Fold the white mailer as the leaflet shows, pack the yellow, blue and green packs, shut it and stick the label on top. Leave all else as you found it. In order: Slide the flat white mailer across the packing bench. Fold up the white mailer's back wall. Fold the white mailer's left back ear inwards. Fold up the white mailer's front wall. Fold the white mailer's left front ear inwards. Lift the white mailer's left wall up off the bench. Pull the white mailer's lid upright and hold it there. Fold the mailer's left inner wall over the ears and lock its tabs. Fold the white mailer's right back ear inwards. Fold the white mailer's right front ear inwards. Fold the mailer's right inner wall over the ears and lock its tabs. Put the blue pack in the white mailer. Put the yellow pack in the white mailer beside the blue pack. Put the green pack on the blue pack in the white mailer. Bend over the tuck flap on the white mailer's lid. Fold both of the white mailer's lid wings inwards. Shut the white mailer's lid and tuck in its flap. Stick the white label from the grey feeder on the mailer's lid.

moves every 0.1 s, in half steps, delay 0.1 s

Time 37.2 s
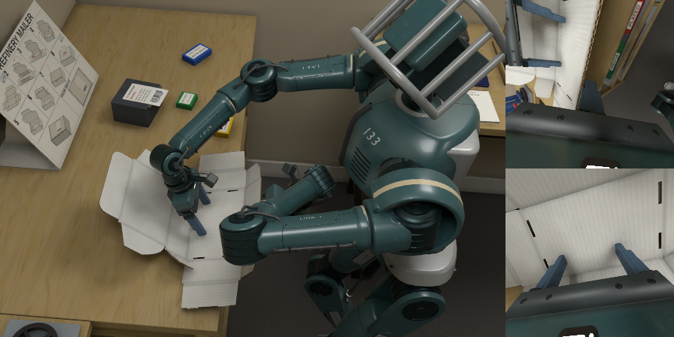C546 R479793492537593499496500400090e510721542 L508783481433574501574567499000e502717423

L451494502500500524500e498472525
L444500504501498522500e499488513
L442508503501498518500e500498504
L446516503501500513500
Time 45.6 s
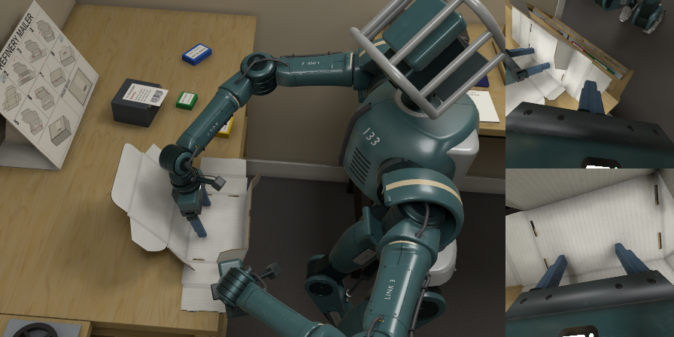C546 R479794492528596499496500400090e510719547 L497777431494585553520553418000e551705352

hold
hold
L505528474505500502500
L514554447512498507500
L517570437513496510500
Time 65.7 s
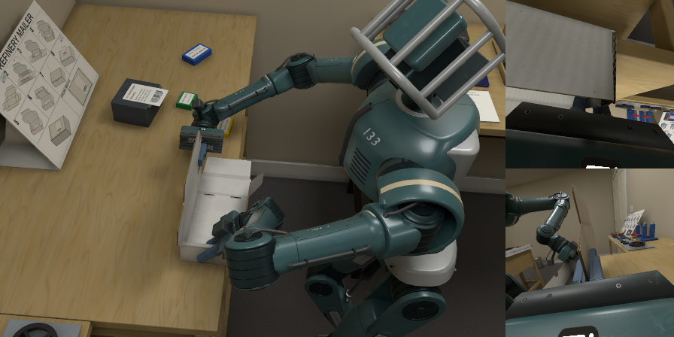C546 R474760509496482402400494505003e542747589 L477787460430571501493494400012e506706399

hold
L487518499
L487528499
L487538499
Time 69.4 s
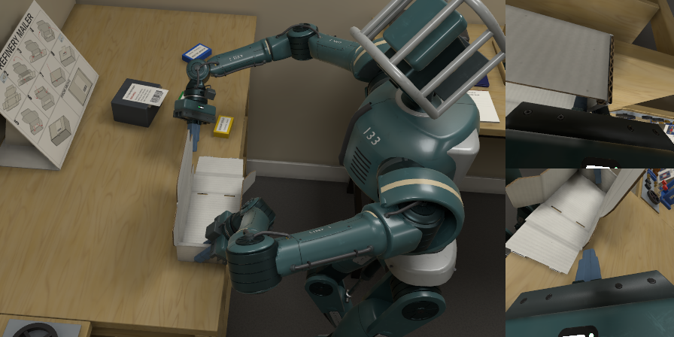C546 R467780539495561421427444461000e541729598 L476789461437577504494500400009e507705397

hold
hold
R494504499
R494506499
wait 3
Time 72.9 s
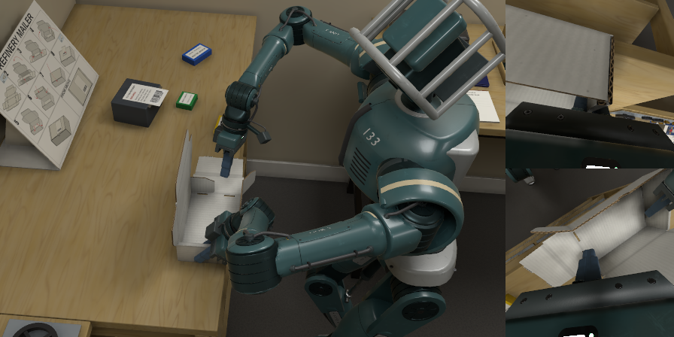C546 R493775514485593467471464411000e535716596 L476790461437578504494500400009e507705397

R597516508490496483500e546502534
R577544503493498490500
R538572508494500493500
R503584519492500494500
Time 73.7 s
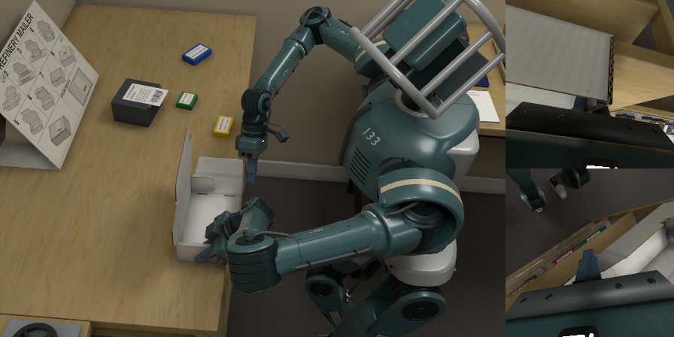C546 R504790524497588452469454417000e551721606 L476790461437578504494500400009e507705397

R427502487496500500500
R436500463
R453500442502500501500e439504455
R475500432504500500500
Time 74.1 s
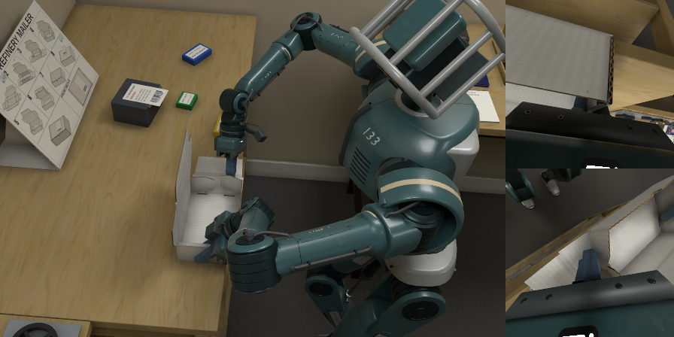C546 R492790517497587451469452418000e540723599 L476790461437578504494500400009e507705397

R503502429509500500500
R521500437511502500500
R515476472
R496448509503500499500
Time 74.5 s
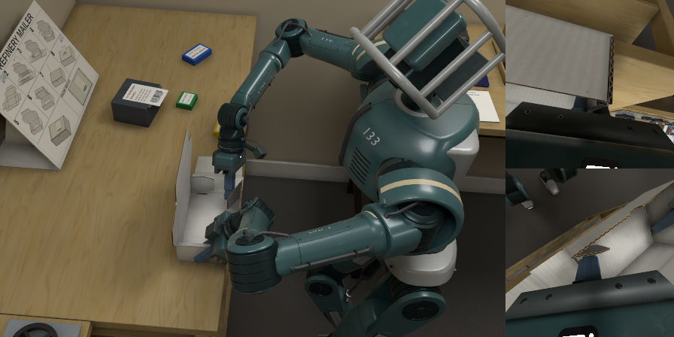C546 R494788506497590456469457415000e533722593 L476790461437578504494500400009e507705397

R486434531 L501526498
R489440539
R503464563497500503500 L506526496
R517492584492500508500 L512526497
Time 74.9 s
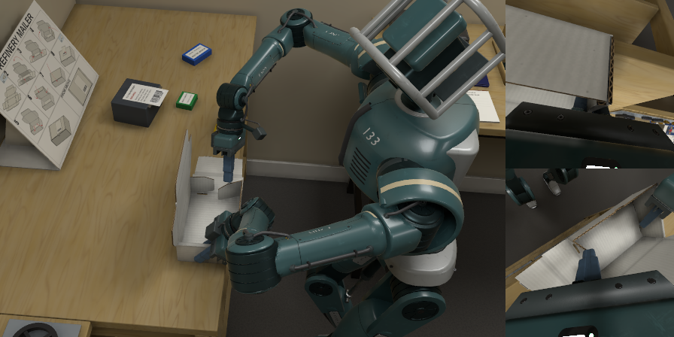C546 R493776515496589456469457415000e539717599 L476790461437578504494500400009e507705397

R527508597490500507500 L517526497
R532508597490500507500 L523526497
R532506597492500508500 L528526497
R528508591492500508500 L526526496
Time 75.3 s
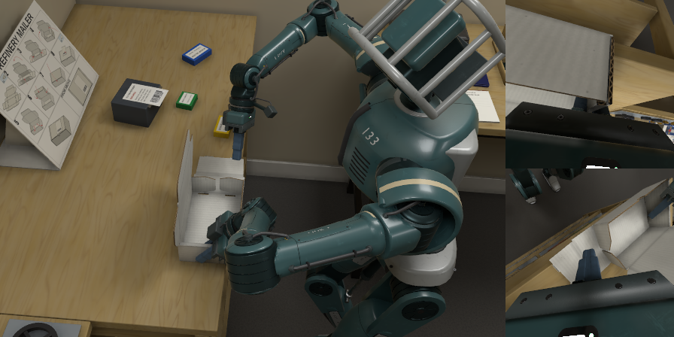C546 R500778536491586450472449418000e560716612 L477790461437578504494500400009e507705397

R516506557
L515526496
hold
hold
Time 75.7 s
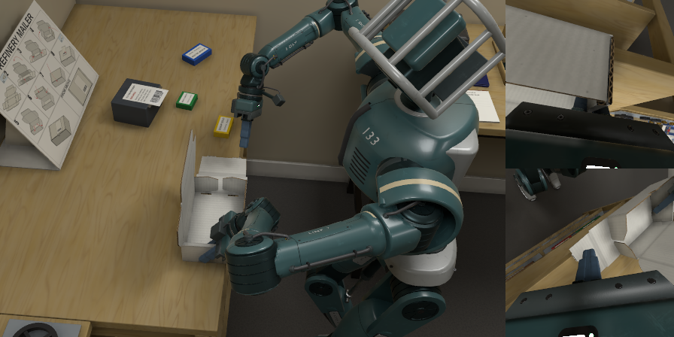C546 R502778543489585448473447420000e567715614 L478790461437578504494501400009e507705397

R515528524494500504500 L515526496
R531554549490502509500 L519526495500502496500
R537566556487502510500 L522526494
R530566542490502509500 L521526496500502496500
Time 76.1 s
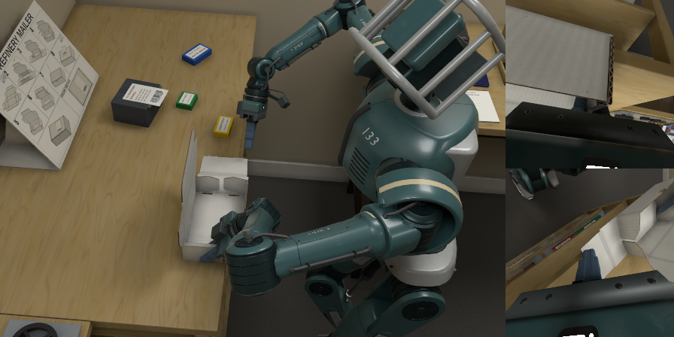C546 R507787551485581443475441423000e576714616 L480790461437578504494501400009e507706396

R515566520494502508500 L515526496
R502562501499502506500
R495556487501502507500
R489548480501504507500e474514495
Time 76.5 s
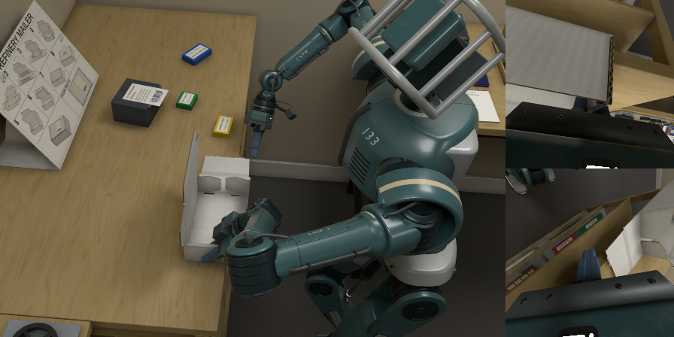C546 R509800552480578441478438425000e576717615 L480790461437578505493501400009e507706396

R486532476
R481514474502502505500
R480508471502502505500
R482504472500502504500
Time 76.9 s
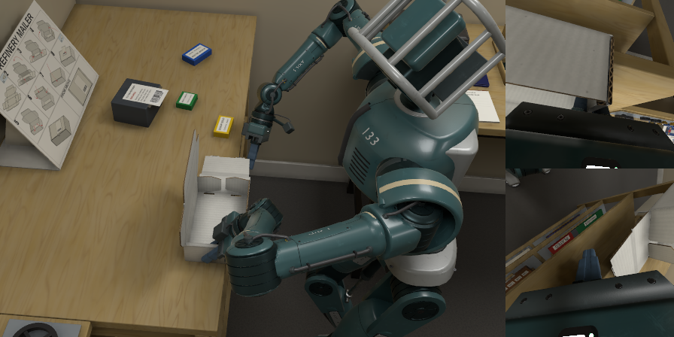C546 R506805547475578442479438425000e570720614 L480790461437578505493501400009e507706396

R488484484
R495462496
R496444498502500501500
R496438494
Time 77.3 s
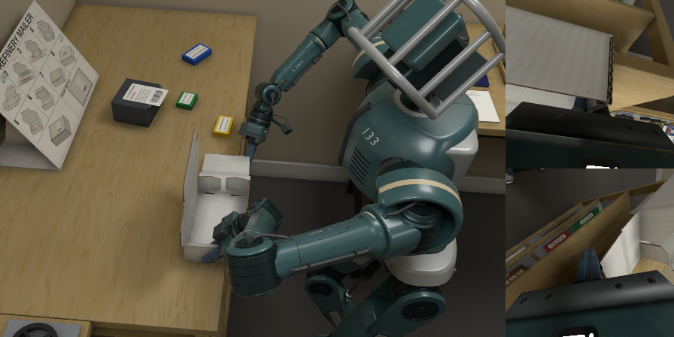C546 R504798545474578443479438425000e571718614 L480790461437578505493501400009e507706396

R490432487500498496500
R483428479497496492500
R474430471498496486500
R466438463499494482500
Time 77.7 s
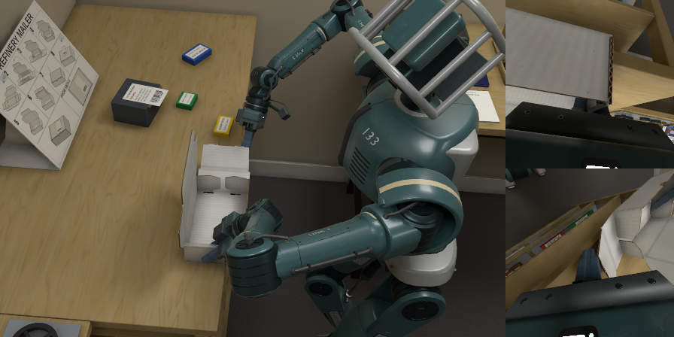C546 R501783541479579442477438425000e570715614 L480790461437578505494501400009e507706396

R462444453500492480500
R461448445500494480500e422494474
R459456438499496482500
R460466432501496487500
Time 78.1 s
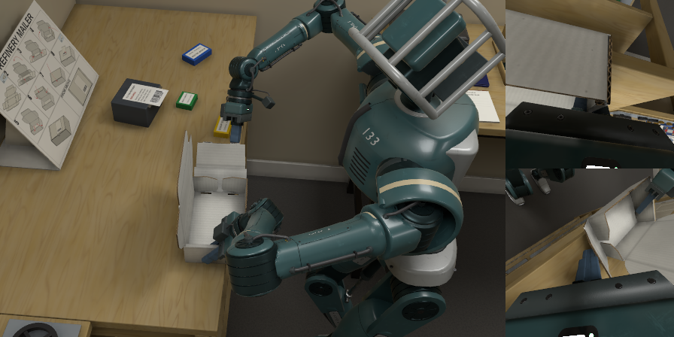C546 R493772531493581441472442424000e554715609 L480790461437578503495501400009e507706396

R471474426
R482480427499500497500
R491490452
R495496482500500500500
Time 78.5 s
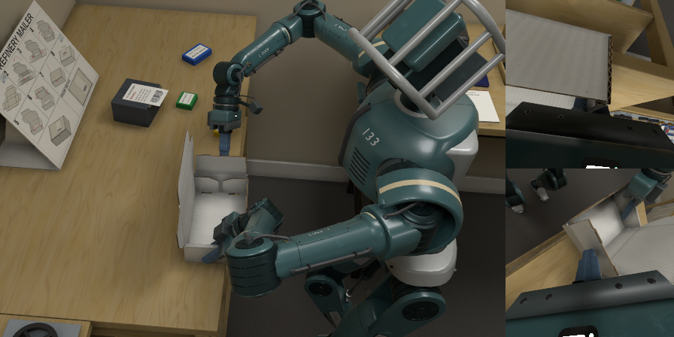C546 R489768517497581441471443423000e543715603 L480790461437578504495501400009e507706396

hold
hold
R498502499
hold
R497504497502498505525
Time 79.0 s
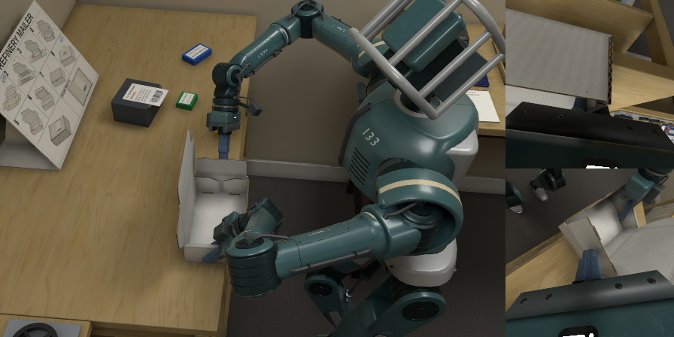C546 R489768517496581441471443423000e543715603 L480790461437578504494501400009e507706396

R493508490506492516500
R490510487507486523500
R490510487508486526500
R490512487508486527500
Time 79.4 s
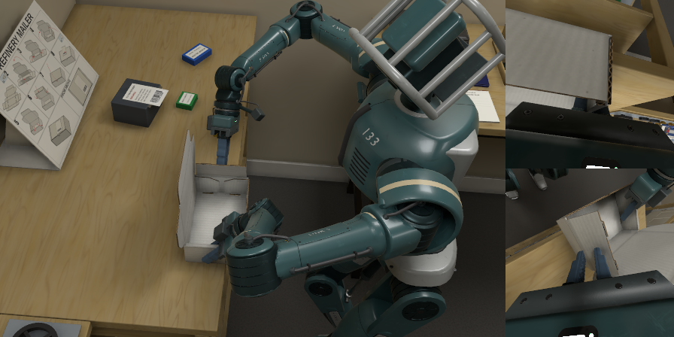C546 R488769515489583445486444418025e542715602 L480790461437578504494501400009e507706396

R489512486509486528500
R489512486510486526500e492496494
R489510486508486526500e492494494
R490514487509490519525
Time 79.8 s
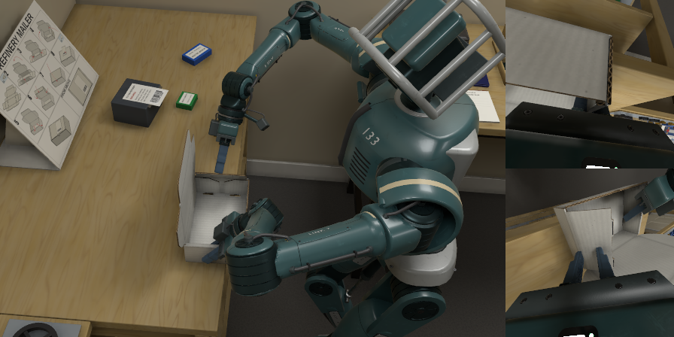C546 R486771512478583449506448415025e540714601 L480790461437578504494501400009e507706397

R492520494509496509500
R493524497510502502500
R492524499509504500500
R493524497509502500515
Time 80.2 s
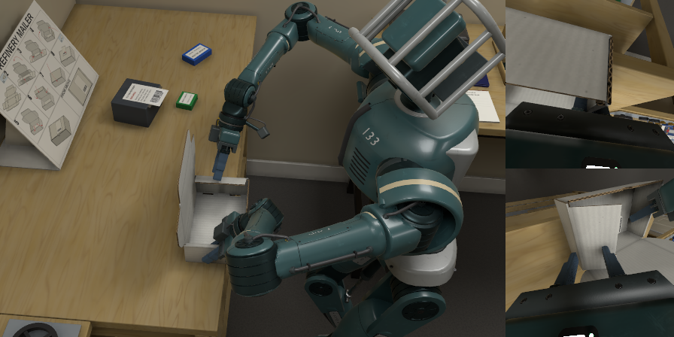C546 R485775511475585454509454411050e538715599 L480790461437578504494501400009e507706396

R494524499507502499500
R495524498505502498500
R494524499505502498500
R493524501509502500490 L511524496502504496500
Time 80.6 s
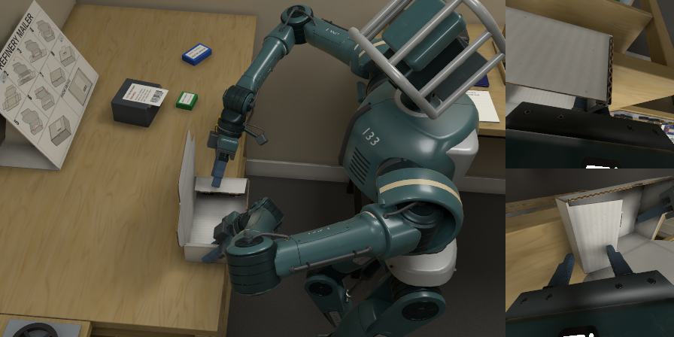C546 R484779511475587458508458410060e536716597 L480790461437578503495500400009e507706397

R494524499513504499500
R494522499515506500500
R495520498515506500500
R494520499518506499487
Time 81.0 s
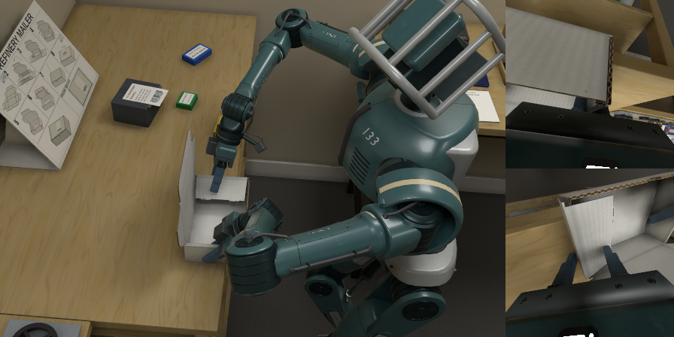C546 R483783511474590465505466406050e533716594 L480790461437578504494500400009e507706397

R496520500522506499500
R497520501524506500500
R500522500524506500500
R499522502521506503500
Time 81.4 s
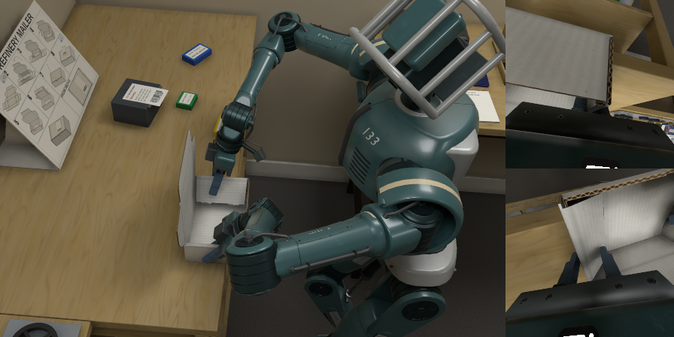C546 R483786511473594481501480402038e528716589 L480790461437578504494500400009e507706397

R499518502517506512500
R499516502515504520500 L511524496
R497514501514504524500
R498512499514506524500
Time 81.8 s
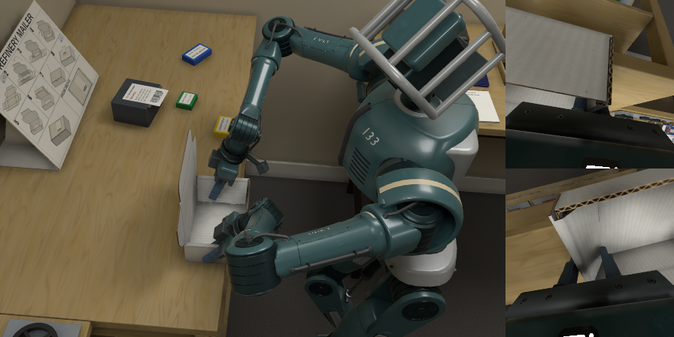C546 R483790511461592494498493400038e524717584 L480790461437578504494500400009e507706397

R498512499514506524500
R497508503513504521493
R490504507509500519500
R487500510507500518488
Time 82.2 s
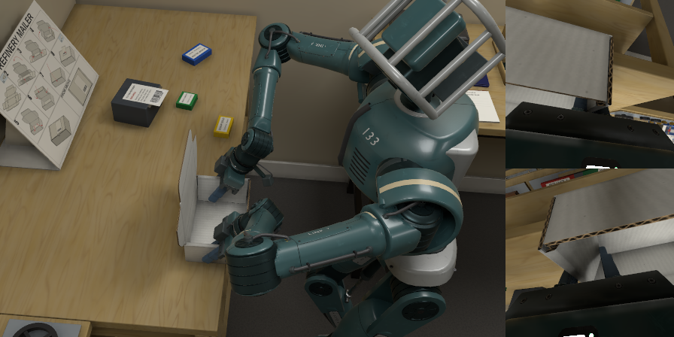C546 R482791512447585503496501400031e522720581 L480790461437578504493500400009e507706397

R485498509508500517500
R483498510510500517490
R481500513509500519500
R481500513509502519490
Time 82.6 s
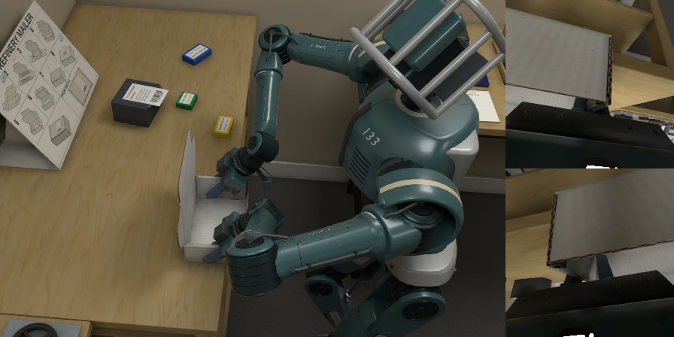C546 R480790513437578504497503400020e522721581 L480790461437578504495500400009e507706397

R479498513511502520490
R483500510511502516500
hold
hold
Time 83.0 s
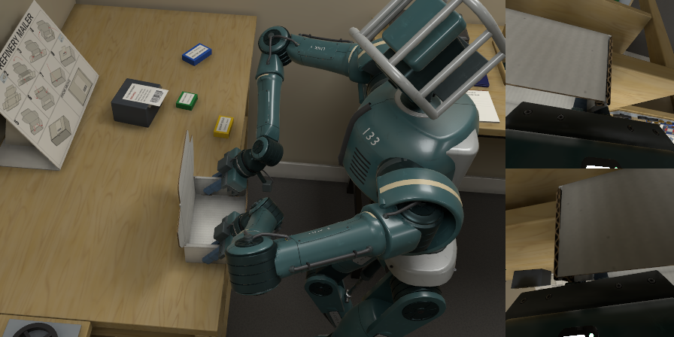C546 R479789514431572507497507400012e522722580 L480790461437578503495500400009e507706397

hold
R489502504503504503494
R489502504503504503494
R491504505505504504494
